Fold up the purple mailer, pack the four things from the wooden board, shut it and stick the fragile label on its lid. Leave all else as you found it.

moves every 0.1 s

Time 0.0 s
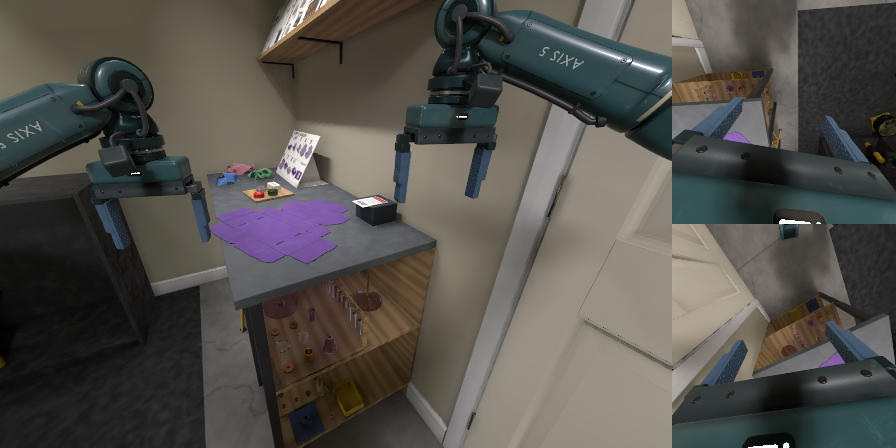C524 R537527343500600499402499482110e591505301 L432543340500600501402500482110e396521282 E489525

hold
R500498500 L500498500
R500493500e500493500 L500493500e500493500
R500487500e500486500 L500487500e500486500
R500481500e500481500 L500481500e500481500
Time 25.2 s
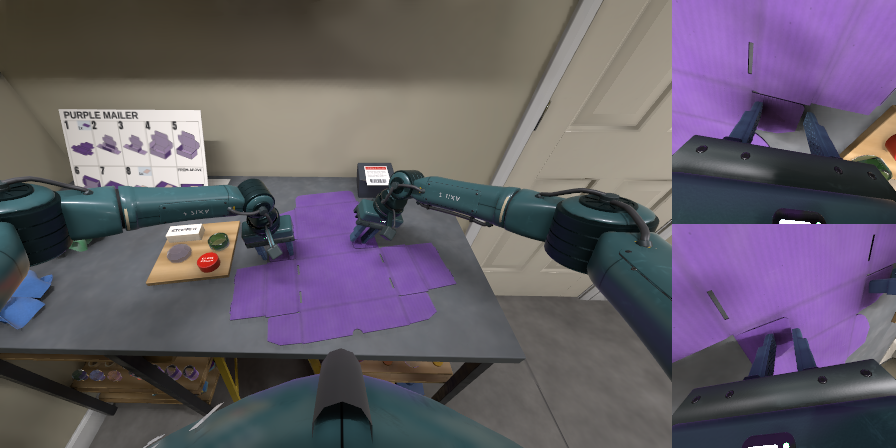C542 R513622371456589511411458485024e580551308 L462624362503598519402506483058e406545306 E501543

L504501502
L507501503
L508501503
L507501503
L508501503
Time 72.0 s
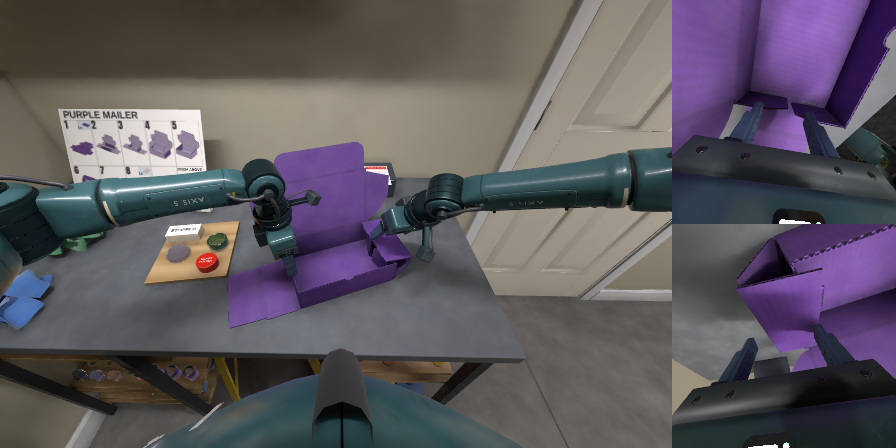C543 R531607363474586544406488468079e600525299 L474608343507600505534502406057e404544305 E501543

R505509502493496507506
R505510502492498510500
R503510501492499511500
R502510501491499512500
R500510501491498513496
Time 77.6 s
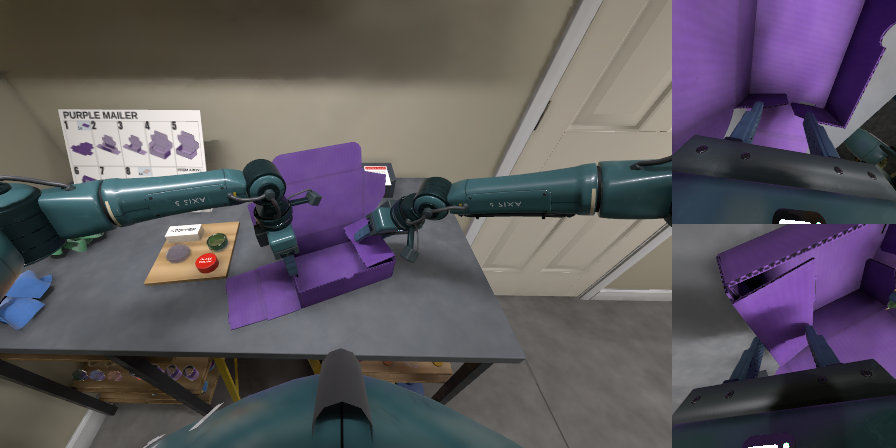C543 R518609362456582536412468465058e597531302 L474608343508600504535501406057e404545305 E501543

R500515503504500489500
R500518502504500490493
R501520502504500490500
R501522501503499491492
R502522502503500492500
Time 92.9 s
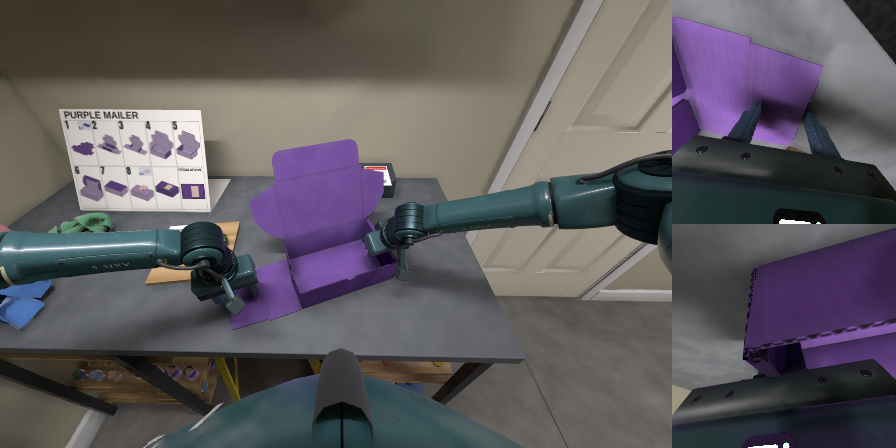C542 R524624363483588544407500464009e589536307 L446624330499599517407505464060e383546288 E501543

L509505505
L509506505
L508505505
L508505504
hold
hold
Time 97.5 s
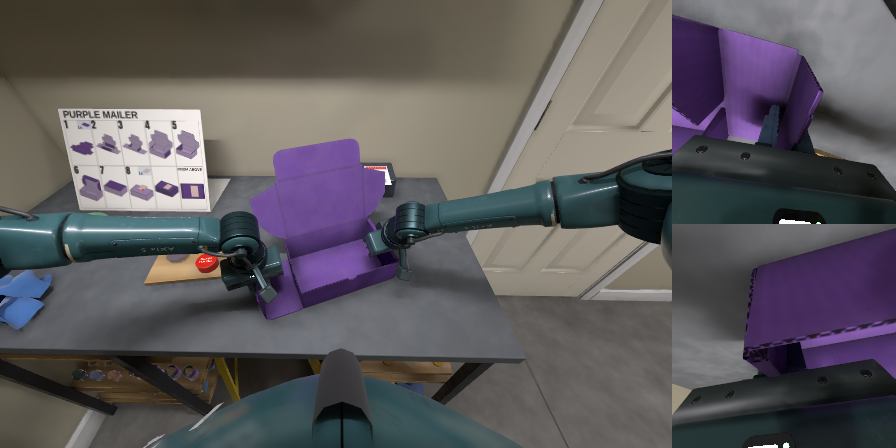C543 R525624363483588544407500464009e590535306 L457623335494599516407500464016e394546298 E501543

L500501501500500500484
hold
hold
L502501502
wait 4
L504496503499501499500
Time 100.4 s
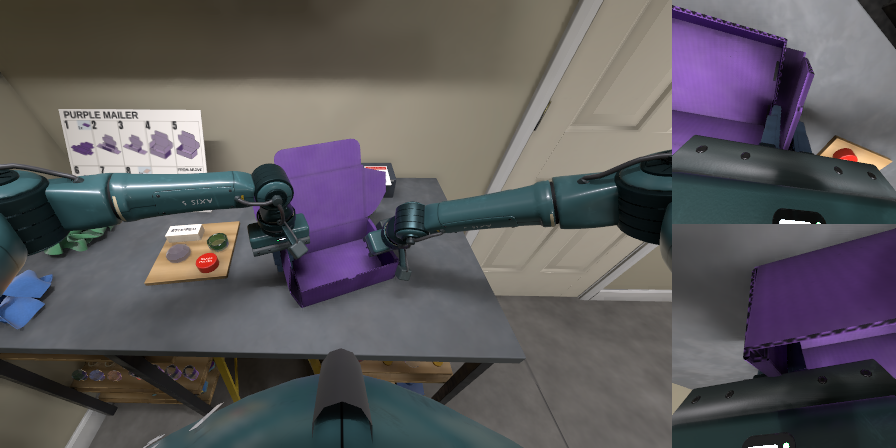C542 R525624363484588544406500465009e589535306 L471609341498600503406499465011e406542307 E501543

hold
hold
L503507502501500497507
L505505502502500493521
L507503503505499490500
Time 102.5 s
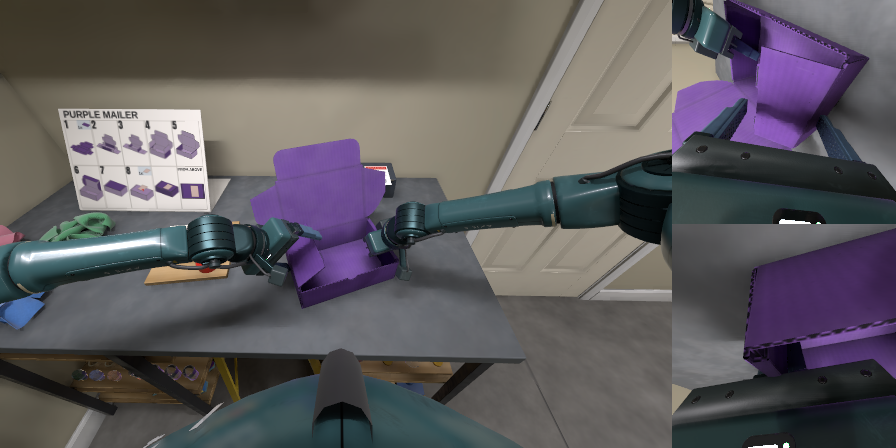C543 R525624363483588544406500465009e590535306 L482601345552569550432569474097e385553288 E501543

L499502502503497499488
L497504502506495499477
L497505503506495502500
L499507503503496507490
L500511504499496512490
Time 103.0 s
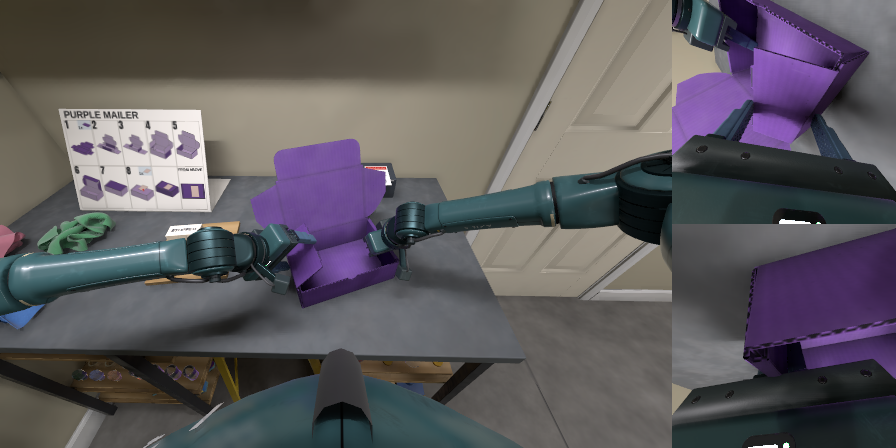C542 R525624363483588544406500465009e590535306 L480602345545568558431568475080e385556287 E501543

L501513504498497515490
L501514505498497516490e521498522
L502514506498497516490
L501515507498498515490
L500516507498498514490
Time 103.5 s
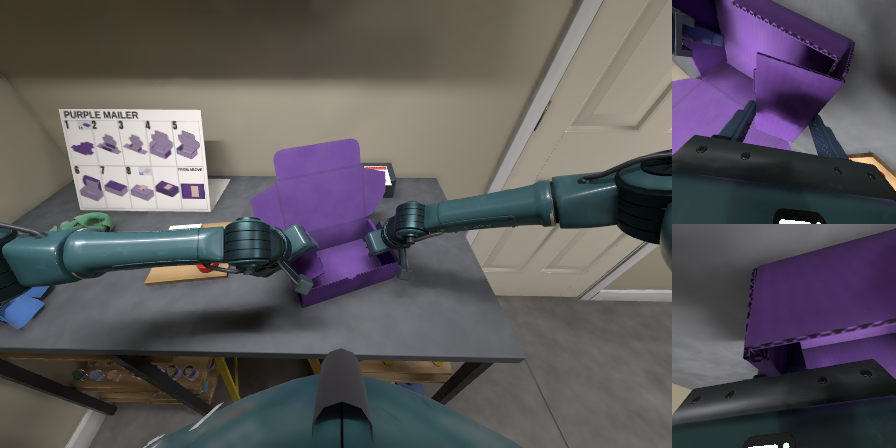C542 R525624363483588544406500465009e589535307 L480605345518580557415542469073e396553298 E501543

L499518508498499513490
L499520509497500512490
L498522509497499510490
L498522508497499508490
L498523507497499507490
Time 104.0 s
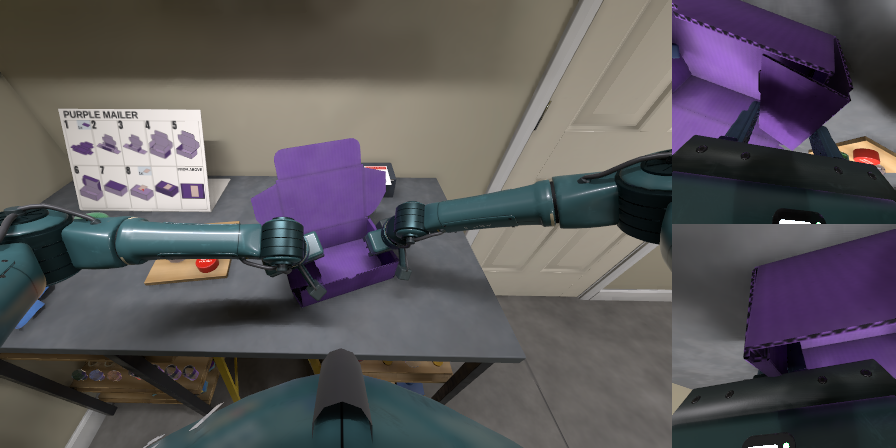C542 R525623363484588544406500465009e589535306 L479612346498586552407517467063e407553305 E501543

L496523506497499507476
L492527505496498508500
L490528504496498508490
L487525504496498508490
L485518503497498506490
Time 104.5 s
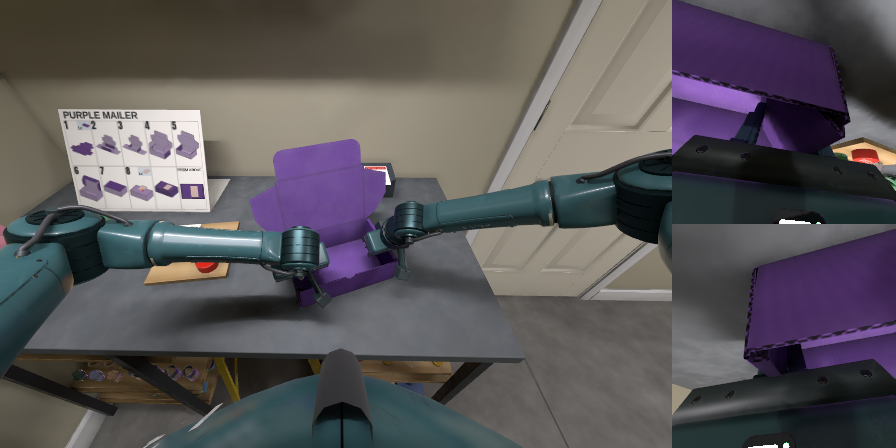C543 R525623363483588544406500465009e589535306 L478620346485587547406503466048e413556307 E501543

L490504502499499503466
L488503501499499502460
L487502500500499502490
L489501501501500501490
L490500501501499501469
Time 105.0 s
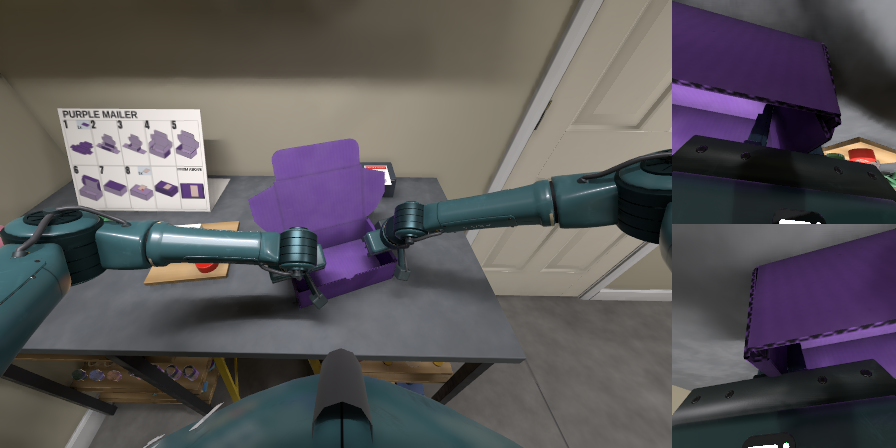C543 R524623363483588544406499465009e589535306 L476620345485588546406501466030e412555306 E501543

L489500501
hold
hold
L497501503
hold
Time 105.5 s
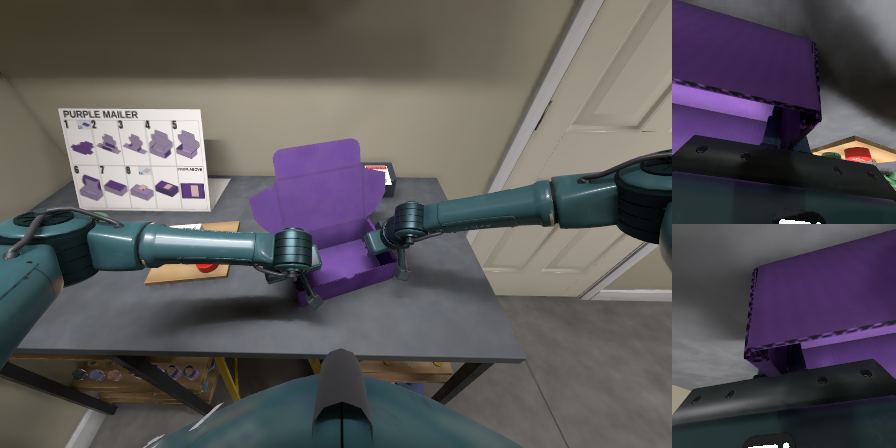C543 R524623363483588544406499465009e589535306 L474620345484588546406501466009e410555306 E501543

hold
L498504503501500501506
L499508503
L499509503
L499512503
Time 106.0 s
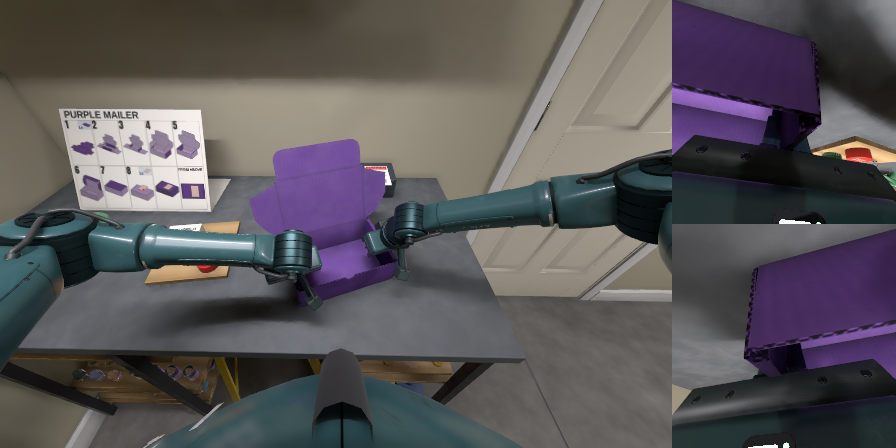C542 R524624363483588544406499465009e589535307 L474621345484587547406501466009e410556306 E501543

L499514502
L499515502
L499517502
L499518502
hold
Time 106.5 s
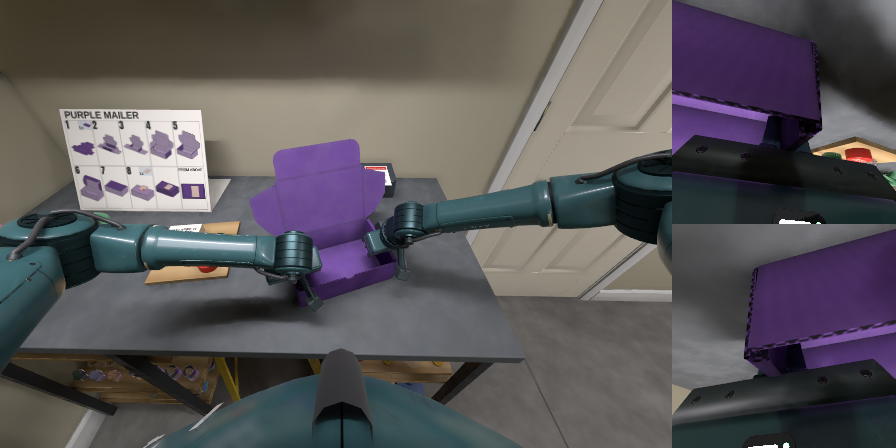C542 R524624363483588544406500465009e589536307 L474621346484587547406501466009e411556306 E501543

hold
hold
L499518502
L499519502
L499520502
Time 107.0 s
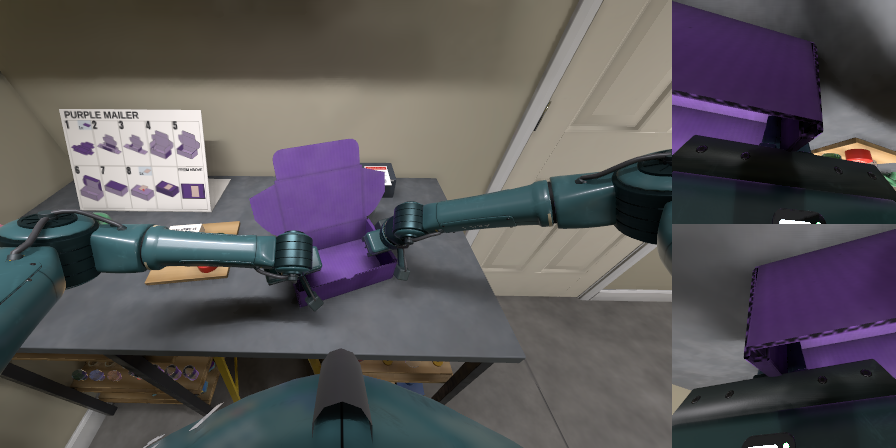C542 R524624363483588544406500465009e589536307 L474622346484587547406501466009e411556306 E501543

L499520502
L499519503500500501500
hold
hold
R502510499501499500495 L500511502500500501490
R500504497500500500500 L500505501499500500500
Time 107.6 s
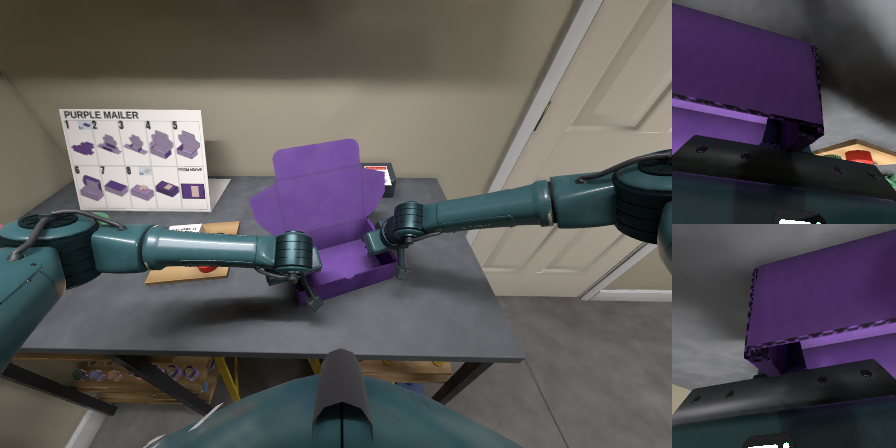C542 R524624363483588544406500465009e589535307 L474622346484587546406501466009e411556306 E501543

R501503495500502500500 L500503501499502500500
R501503492500504500500 L500503502499504500500
R502503487500507500500 L499503502499507500500
R502502482500510500500 L499503503499510500500
R502503478500512500500 L499503503499512500500
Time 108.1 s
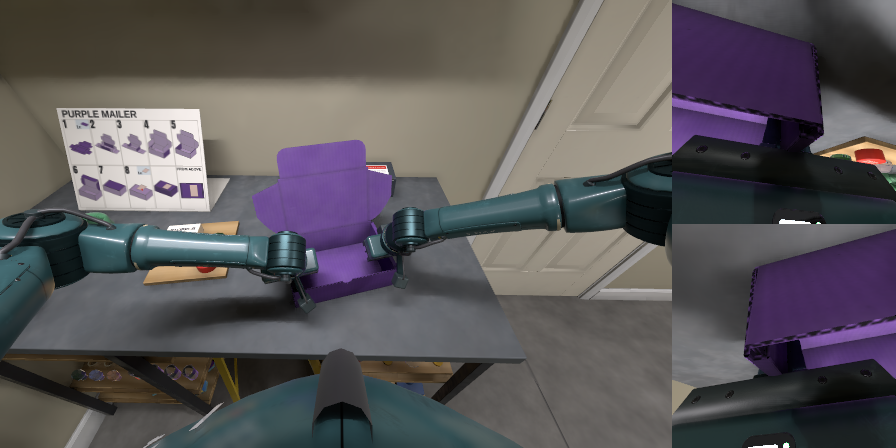C543 R526623357489589545403500476009e591536305 L473622345489587547403501477009e407554304 E501543

R502502476501513500500 L500503503499513500500
R502502476501513500500 L501503503499513500500
R501502480501511501500 L501503503499512499500
R499502485501508501500 L501503502499508499500
R499502490501505500500 L501503501499505500500
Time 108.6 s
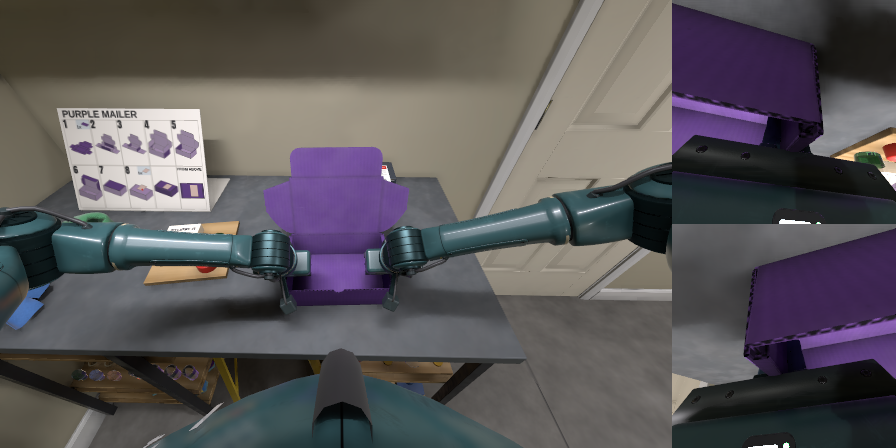C543 R527623346499589546400500499009e592538304 L473622347501587549400501499009e403552302 E501543

hold
hold
R498502500501500500500
hold
R498502500501500500521 L501503500499500500521
hold
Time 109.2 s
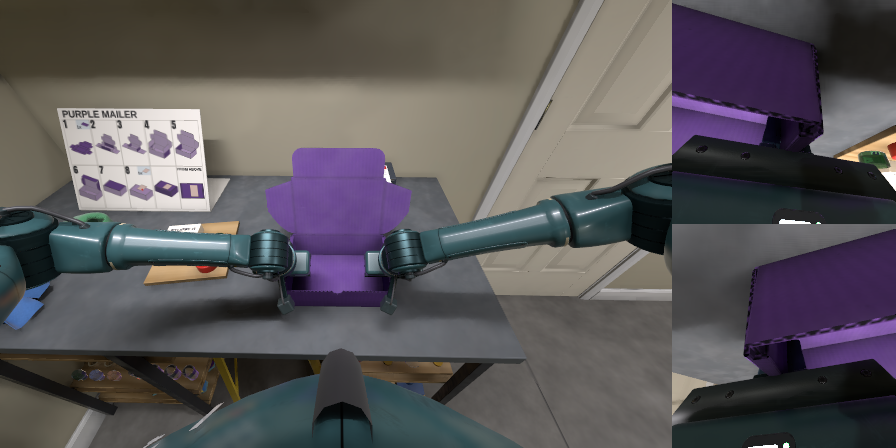C543 R527623345500589546400500501010e592538304 L474622347502587548400501502014e402552302 E501543

hold
L499504500
hold
hold
R500501499 L499502499
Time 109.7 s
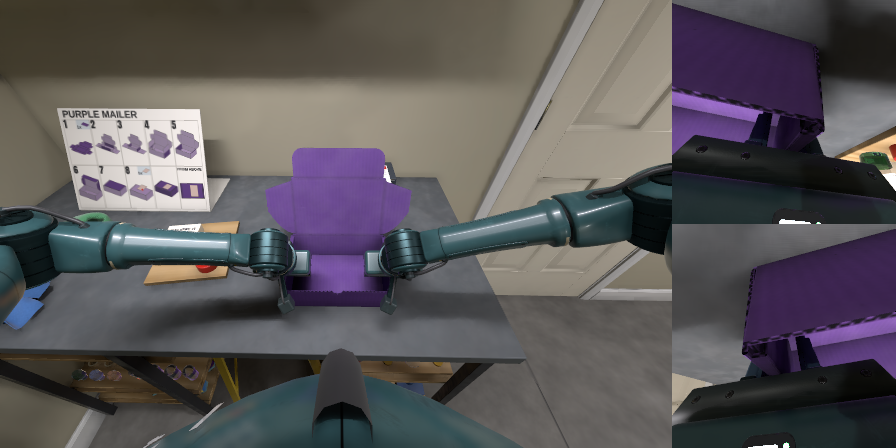C543 R527623345500589546400499501030e592538304 L474622347503588548400502502030e402552302 E501543

R500491493 L498491493
R500477486 L498478486
R500462481 L499463480
R500456479501500500506e508472494 L498456478500500501540
R501456487 L490456491500499500540
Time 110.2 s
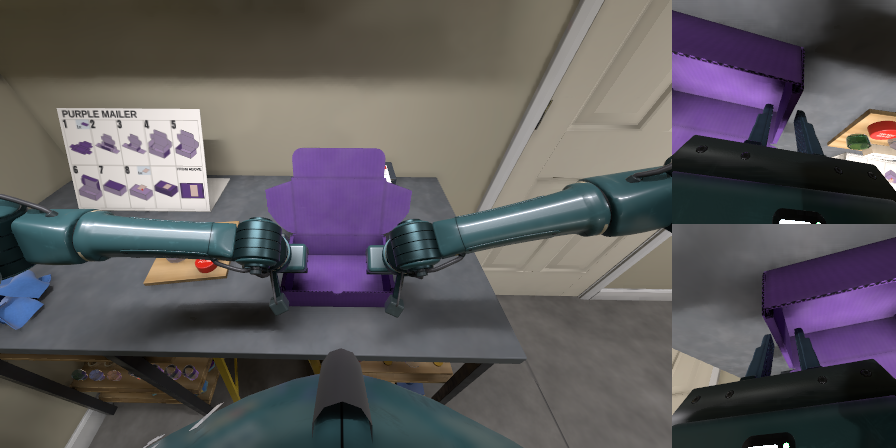C543 R527609337500588547400500500032e596529302 L473607339502588548400501502035e398545301 E501543

R500457495500501500500 L481462507498496499540
R500458500499503501500 L468477518491489496532
R501460500498505503500 L459492524485483493500
R504461498495514506500 L454500526483479493500
R508462496492522510500 L454502526483478494500
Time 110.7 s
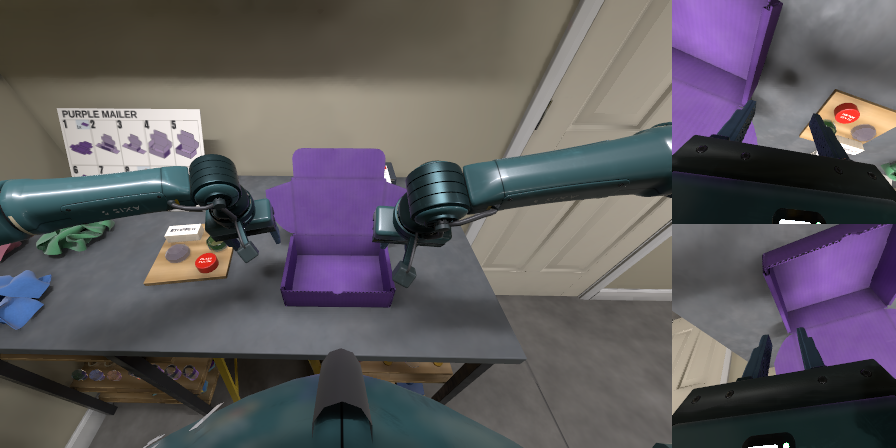C543 R528586335500590543401495512036e600518297 L455596348501595531403508477076e389539294 E501543

R517467493491526511500 L454504526483478495500
R526472490491527511500e522490479 L453505526483477496500
R532480487492527510500 L455506526485479498500
R536486485491527509500 L455509527487482500500
R538493484491527508500 L461519524492489500500
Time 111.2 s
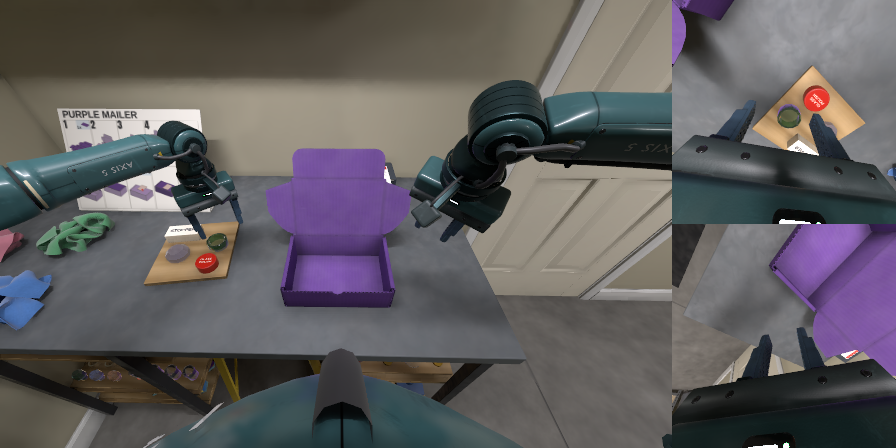C543 R542572329500596528422483560036e612515286 L430600363501600501420501440076e392540297 E501543

R539497485491528507500 L469526520
R539499485491528505500 L482518511
R539500484491528504500 L494506503
R539501484491529504500
R539501484491529503500
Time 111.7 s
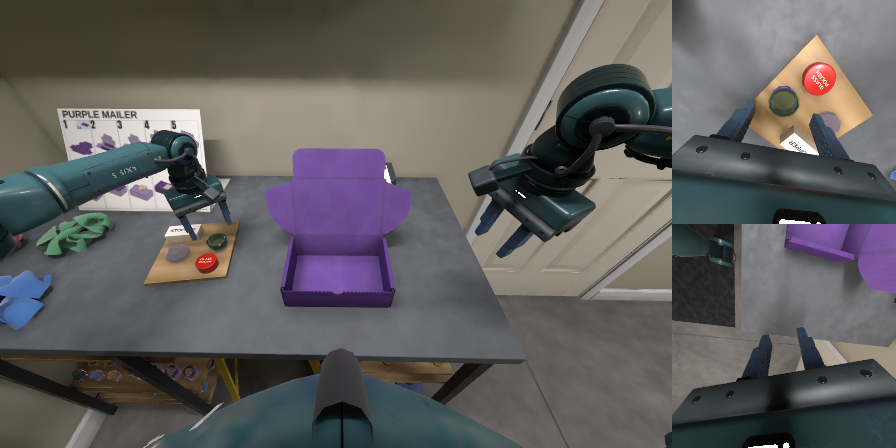C543 R561571321500599513461488591036e624520270 L421607368501600499422500437076e394543298 E501543

R539500484491528502500e513507473 L500501501
R537500485492526501500e511507475
R523500491495516500500e506503485
Re501501497
hold
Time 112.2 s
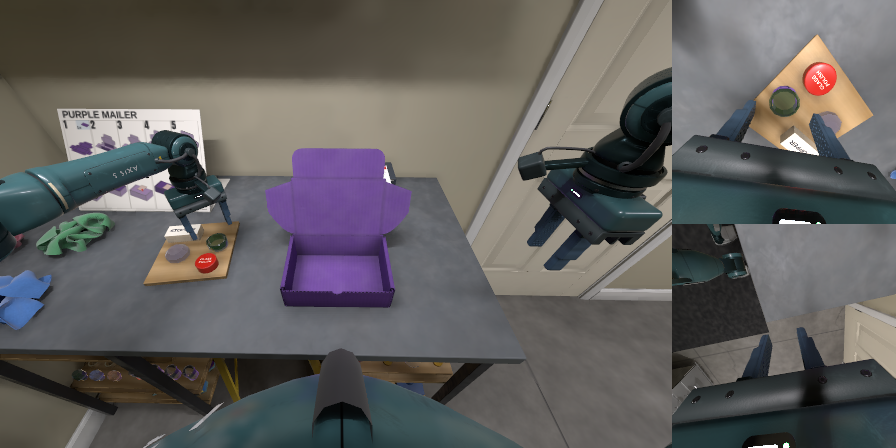C543 R578571315500600500502500600036e629523260 L421607368500600499422500437076e394543298 E501543

R499500500500500499500
R500500500
R500500500500500500500
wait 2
L499499499
R501500499
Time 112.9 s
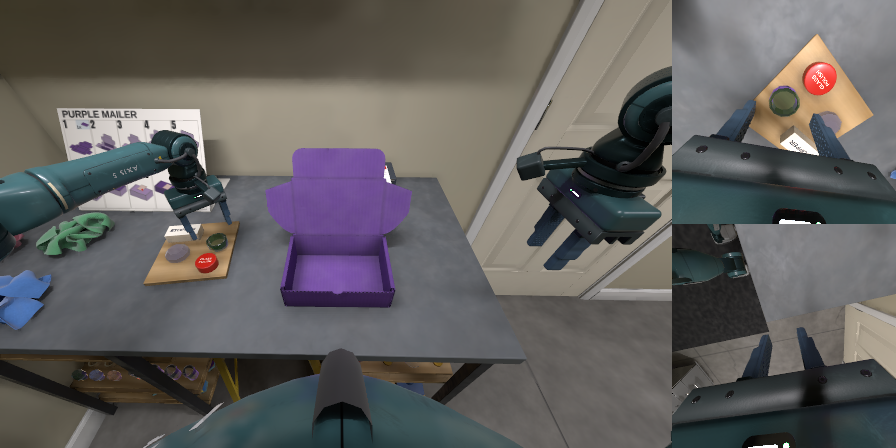C543 R578570315500600499502501600036e629523260 L421607368500600499422500437076e394542298 E501543

hold
hold
hold
L500516501500500500494
L499530501
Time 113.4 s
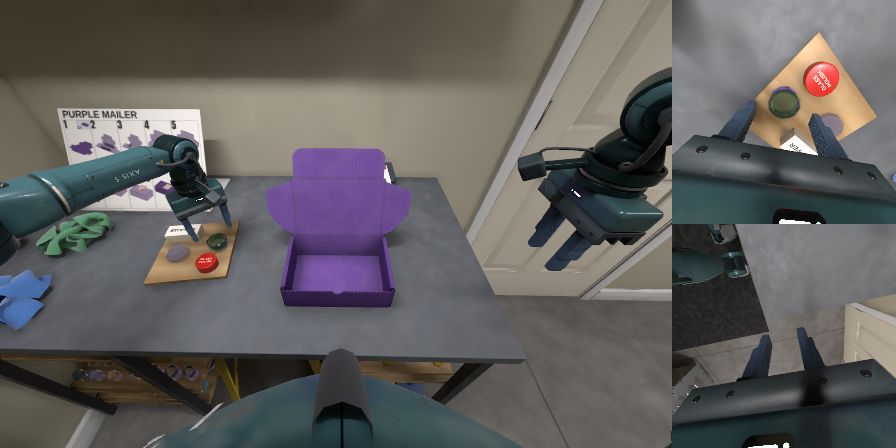C543 R578570314500600499502501600036e629523260 L421611368500600499422500437070e394543298 E501543

L499532500
L500525500
L501518500
L500512500
L499506500
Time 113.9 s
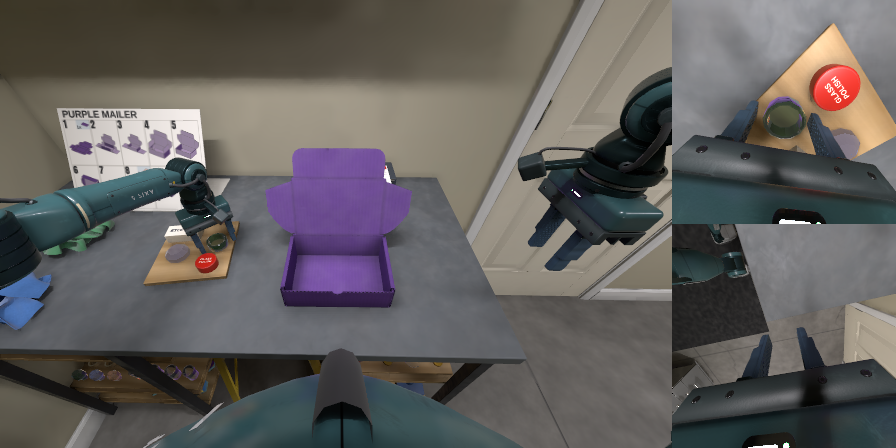C543 R578570314500600499502501600036e629523260 L421621368501600499422500437070e397549299 E501543

hold
hold
L500502500500500501474
hold
L499502499
hold
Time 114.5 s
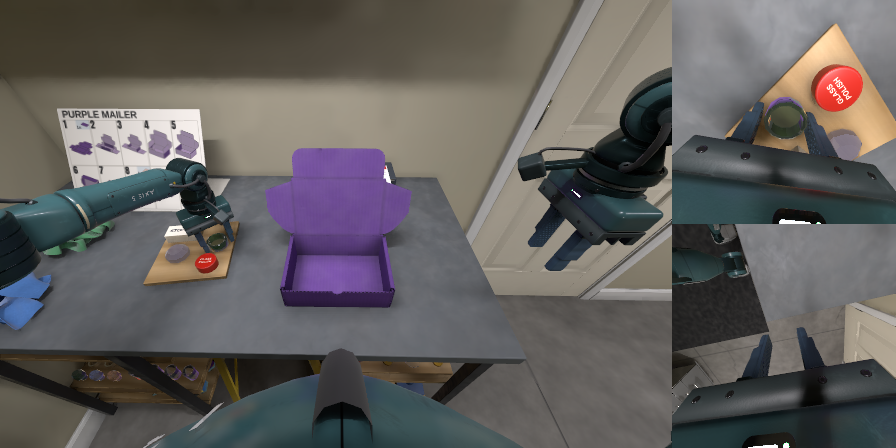C543 R578571314500600499502501600036e629523260 L421621368500600500422501437051e396549299 E501543

hold
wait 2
L498502499499500500500
hold
hold
L498495499
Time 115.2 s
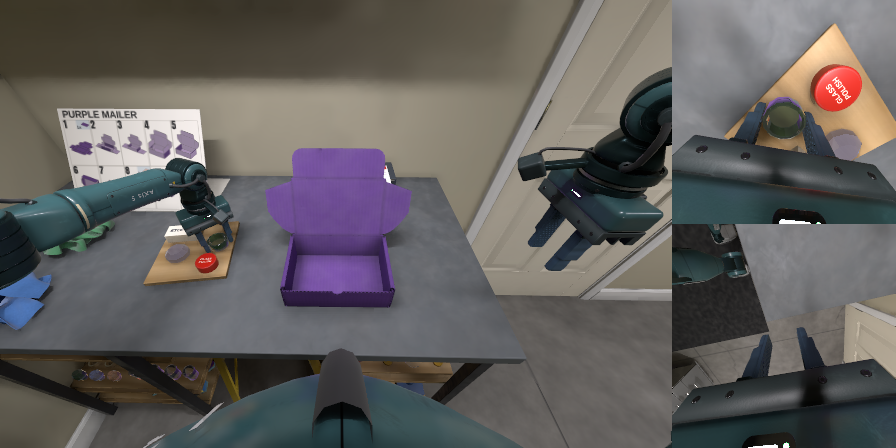C543 R578571314500600499502501600036e629523260 L421621368501600500422500438051e396549299 E501543

L499485498
L506470493
R500499500 L514461485
L523467474499504500500e486483491
L531478466499509500500e487487490
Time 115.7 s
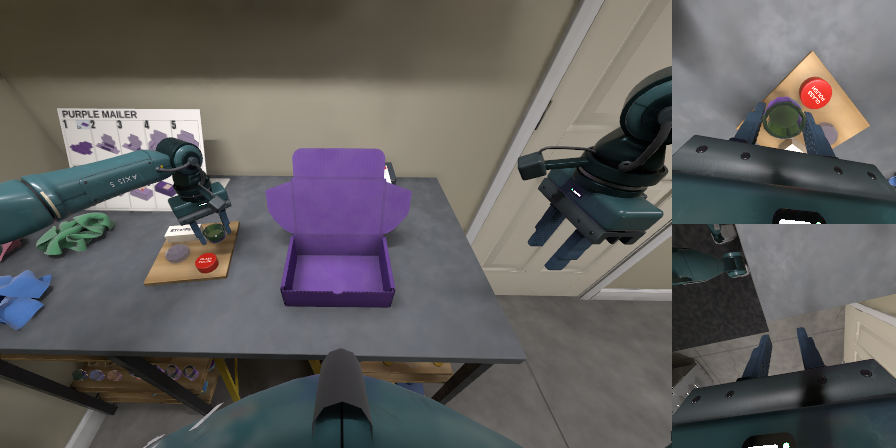C543 R578570314500600499502501600036e629523260 L427607361500600500421500439051e391542296 E501543

L535484461499512500500e490492492
L537487461499514500500e494494495
L541489465499516499500
L546490472499516499500
L550492482499516500500
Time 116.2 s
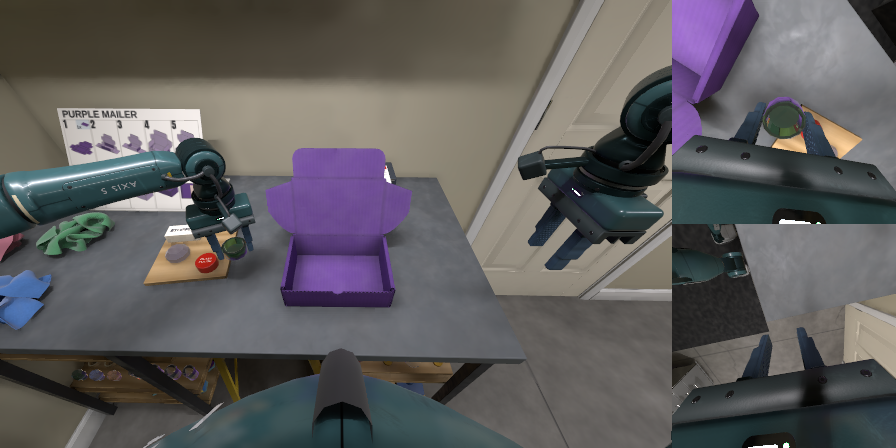C543 R578570314500600499502501600036e629523260 L448600343500600499407500462051e390539295 E501543

L552494491500516500500
L553496501500515499500
L554499510500515499500
L553502515500516499500
L550507517500515500500
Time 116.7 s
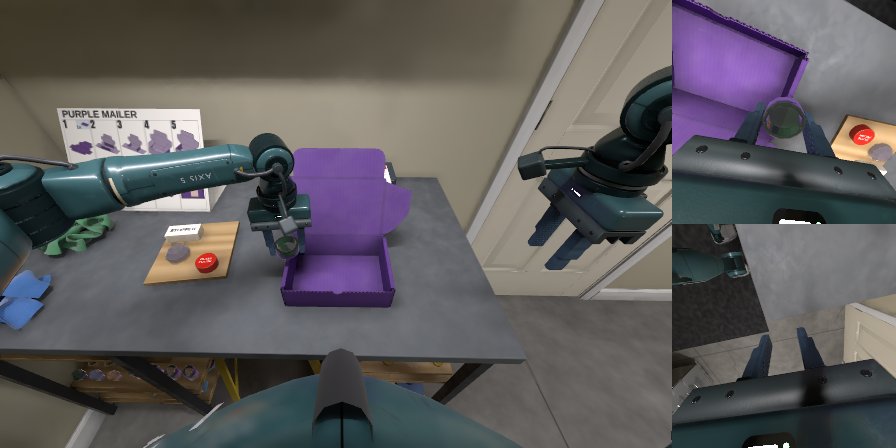C543 R578570314500600499502501600036e629523260 L474598343500600499401500488051e410540308 E501543

L544519516501510500500
L536532513501505499500
L521544508501502499500
L507549503
L500538500
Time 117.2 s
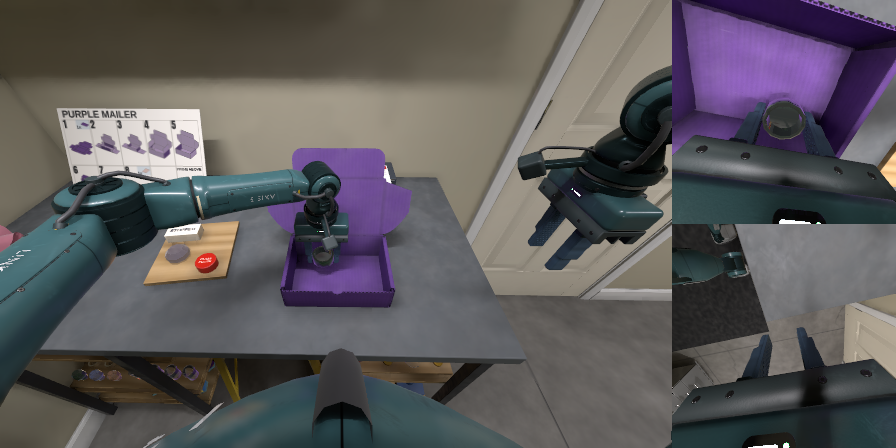C543 R578570314500600499502501600036e629523260 L493617349500600499400500502051e428549312 E501543

L498522500
L499512500500500500500
L500508500
L500504500
hold
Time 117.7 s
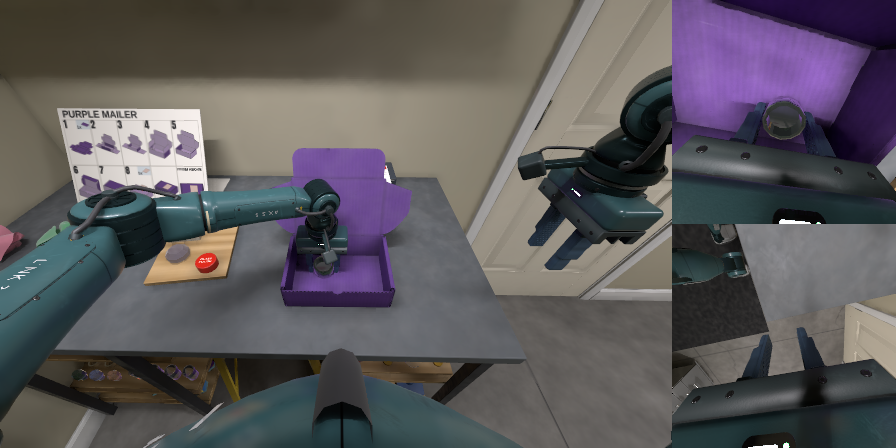C543 R578570314500600499502501600036e629523260 L493624349500600499400500502051e429553312 E501543

hold
L500500500
hold
hold
R500500500
L500500500500500500515
L500500500500500500513
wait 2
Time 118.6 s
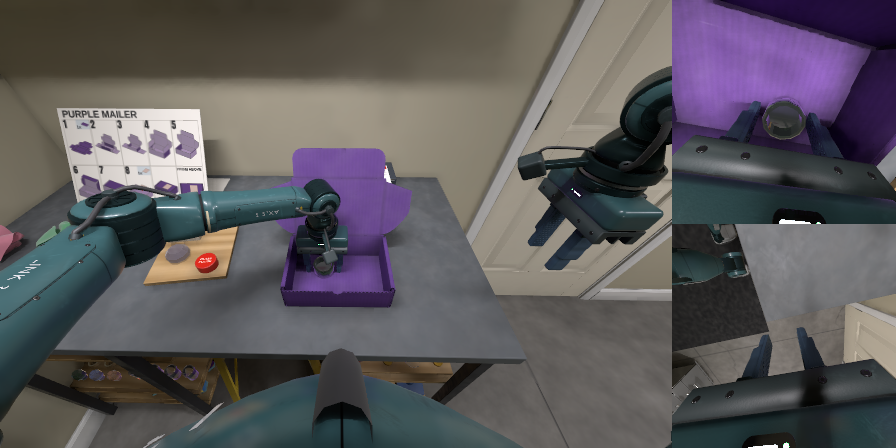C543 R578570314500600499502501600036e629523260 L493624349500600499400500502064e429553312 E501543

L500497500
L500487500
L499475500
L499461500
L500458500500500500516
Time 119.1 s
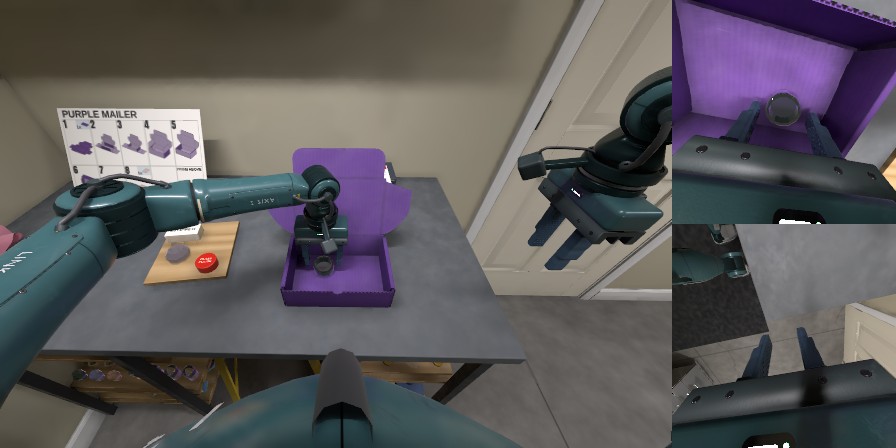C543 R578570314500600499502501600036e629523260 L493613349500600499400500502064e427548313 E501543

L500469501
L500482500
L499486500
L496487500
L492490499
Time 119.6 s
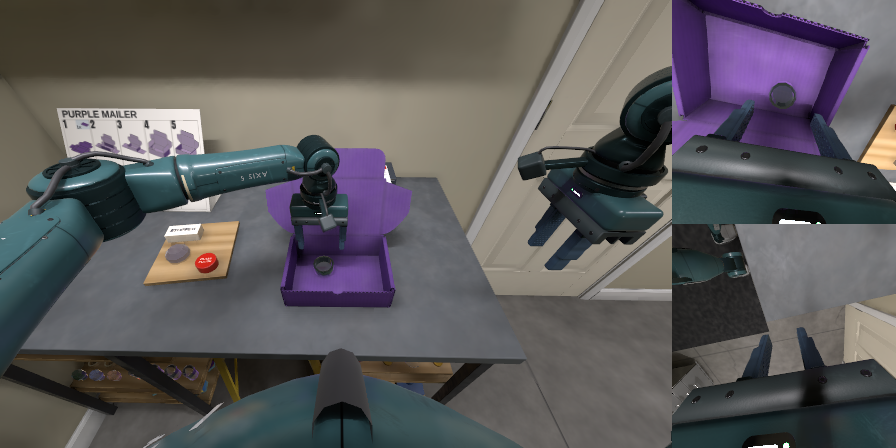C543 R578570314500600499502501600036e629523260 L492601349500600499400500502080e425542313 E501543

L488493498
L486495498
L486496498
L486497497
L485498498
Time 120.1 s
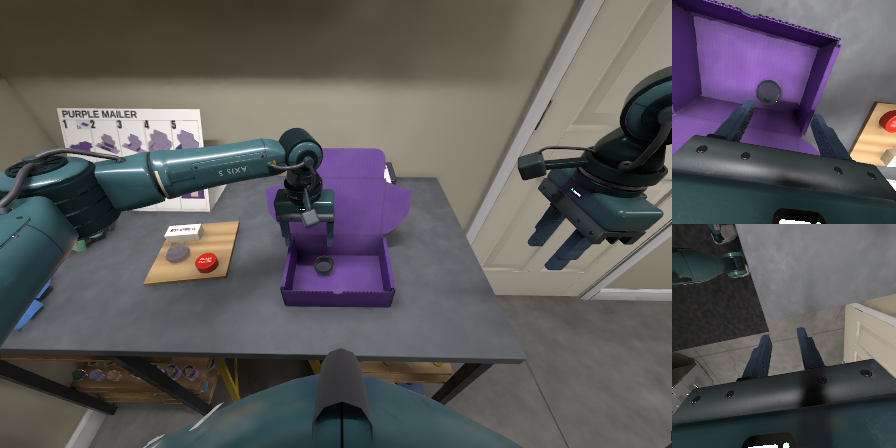C543 R578570314500600499502501600036e629523260 L485598348500600500400500502080e418540311 E501543

L486498498
L486499498
L485499497
L485499497
L485499498
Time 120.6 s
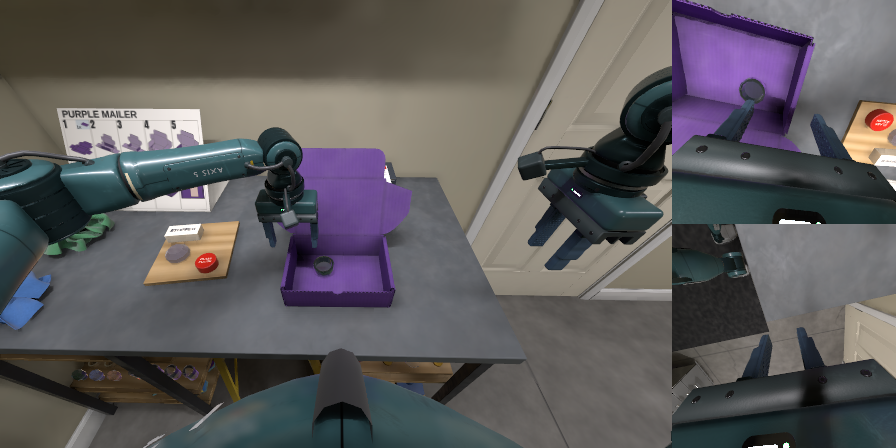C543 R578570314500600499502501600036e629523260 L476598347500600500400500502080e411540309 E501543

L486500498
L486500498
L485500498
L485500498
L485500498
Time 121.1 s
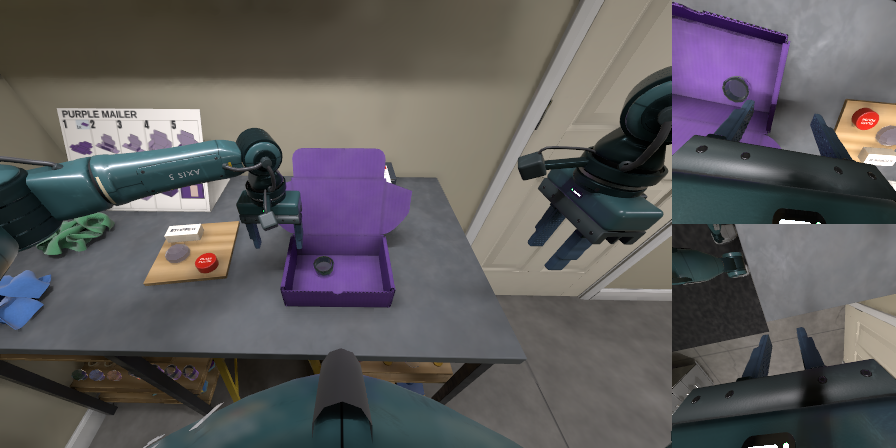C543 R578570314500600499502501600036e629523260 L468597346500600500400500502080e404540305 E501543

L486500498
L486500498
L485500498
L485500498
L485500499
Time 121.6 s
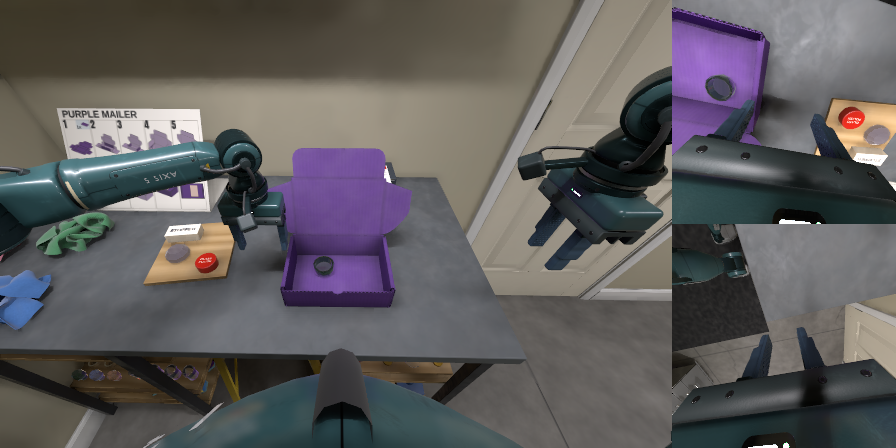C543 R578570314500600499502501600036e629523260 L461597345500600500400500502080e398539301 E501543

L485500500499497500500
L486501500499488500500
L485501500500479500500
L485500500501474501500
L485500500500472501500
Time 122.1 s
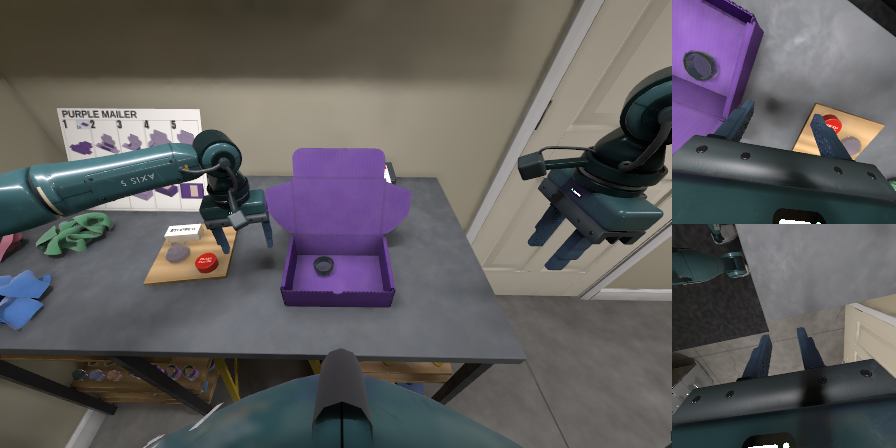C543 R578570314500600499502501600036e629523260 L452598345500600500403500474080e393540298 E501543

L486500500500472500500
L485501501500472500500
L486501501500472501500
L485500501500472501500
L486500502500472500500
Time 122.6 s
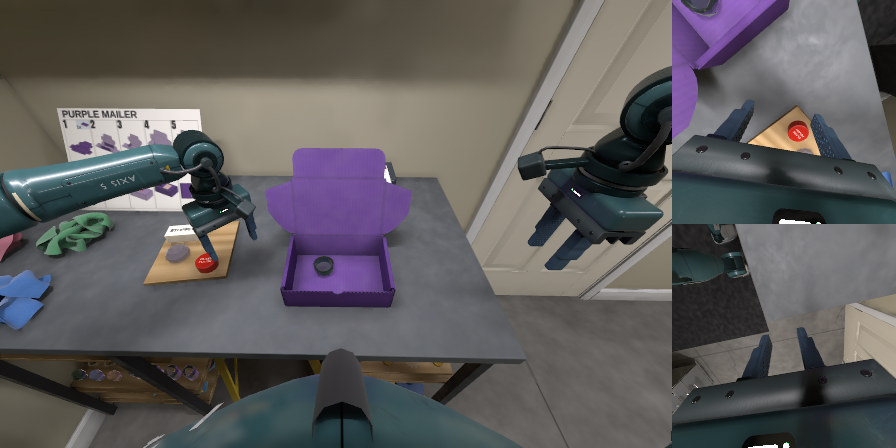C543 R578570314500600499502501600036e629523260 L444598345500600499430500428080e389540294 E501543

L485500502500472500500e494498494
L486501502500472501500e494497494
L485501502500471501500e494499494
L485501503500472500500e494500494
L486500503500472500500
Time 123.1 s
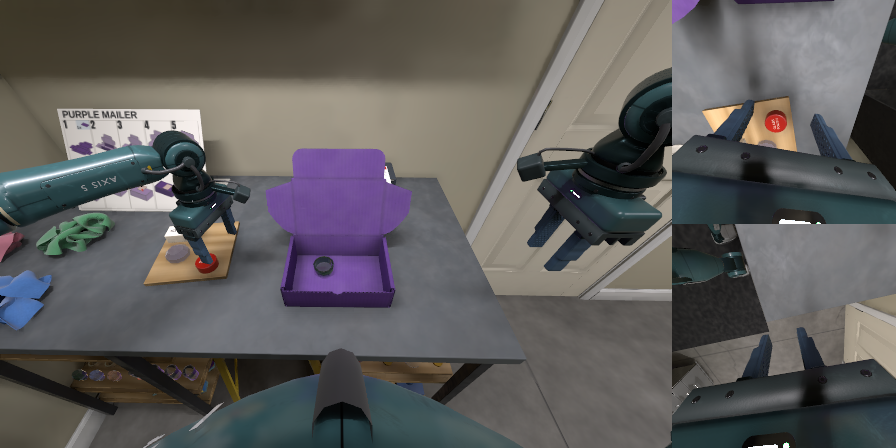C543 R578571314500600499502501600036e629523260 L436598346500600499477499403080e385540290 E501543

L486500503500472501500
L486500504500472501500
L486501504500472501500
L486501504500472500500
L485501504500472500500
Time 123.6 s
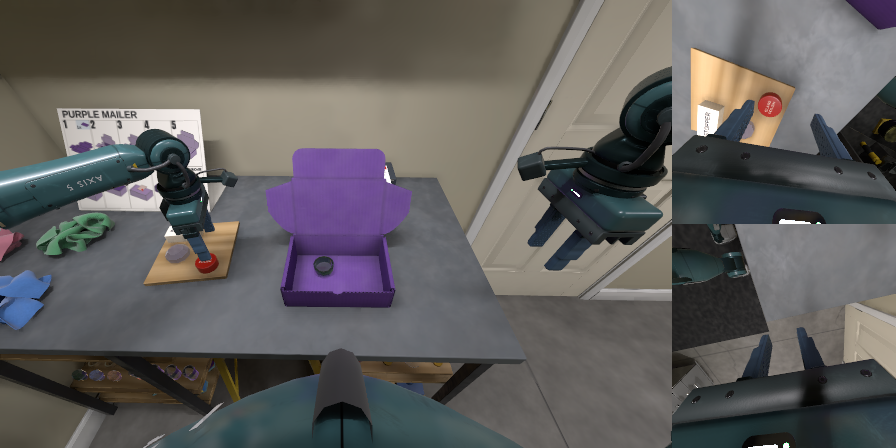C543 R578570314500600499502501600036e629523260 L428599349500600499531499405080e383540288 E501543

L486501504500472501500
L487501504500472501500
L486501505500471501500
L486501505500472500500
L486501505500472500500
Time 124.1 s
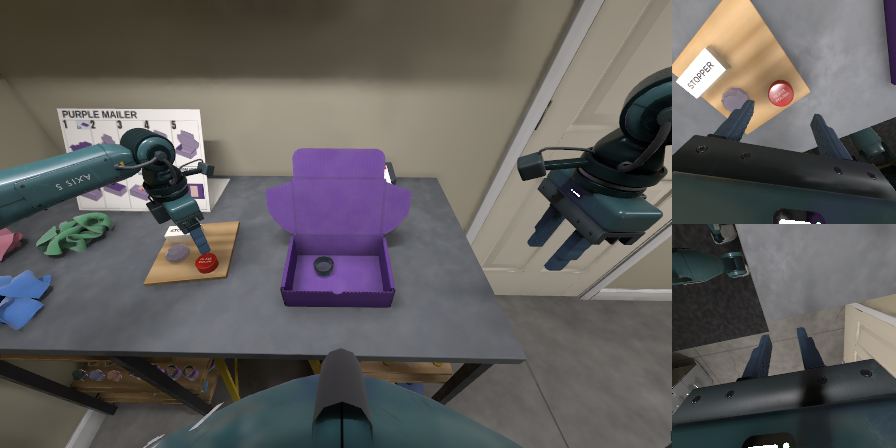C543 R578570314500600499502501600036e629523260 L420599351500600499576499435080e382540286 E501543

L486501505500472501500
L486500505500472501500e499498499
L486501506500472501500e499496499
L489501505501476501500
L495500503501488500500
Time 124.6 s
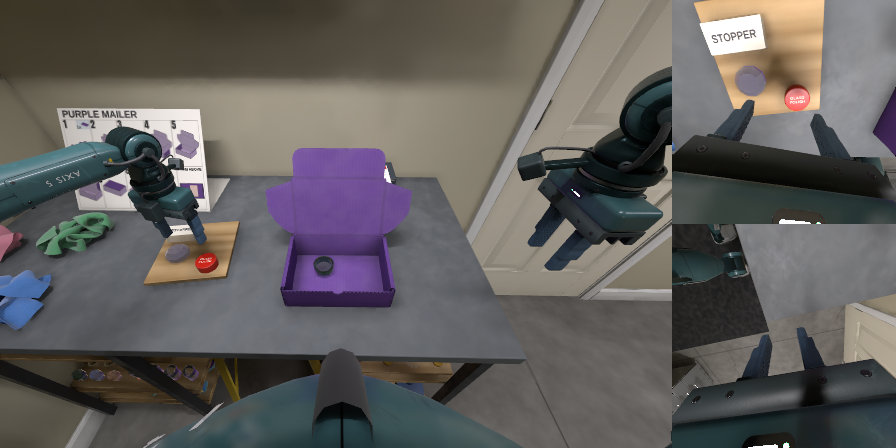C543 R578570314500600499502501600036e629523260 L413599354500600499598500481080e381539286 E501543

L498500501500497500500
hold
hold
L495500502500488500500
L489501504500476500500
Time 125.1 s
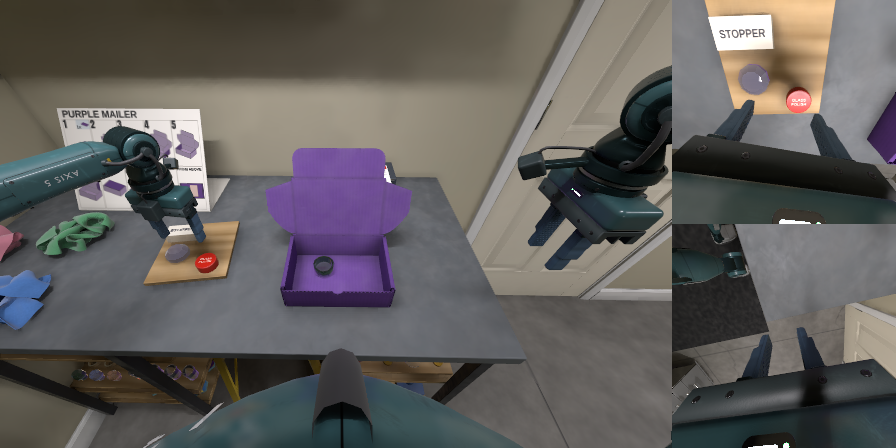C543 R578570314500600499502501600036e629523260 L412599354500600499600500491080e381540286 E501543

L486502505500472501500
L486502505500472501500
L486502506500475500500
L486502506500480500500
L487503505500489500500
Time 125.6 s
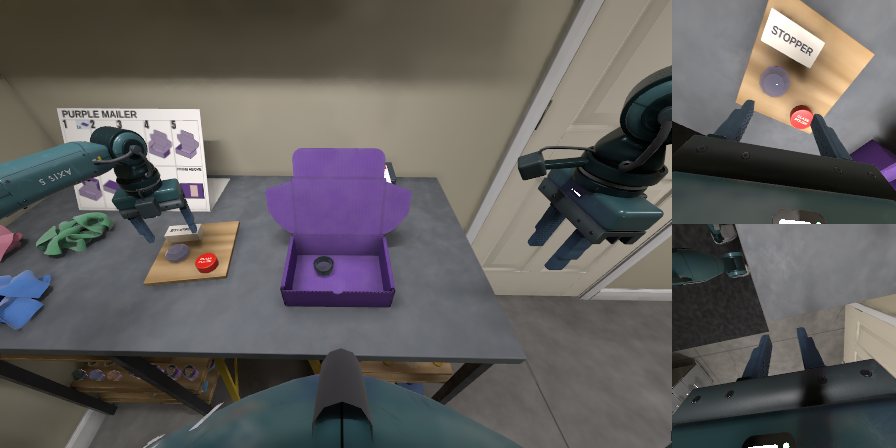C543 R578570314500600499502501600036e629523260 L404601357501600499593500538080e381540286 E501543

L487503505
L487505505
L489507504
L493511502
L498513500
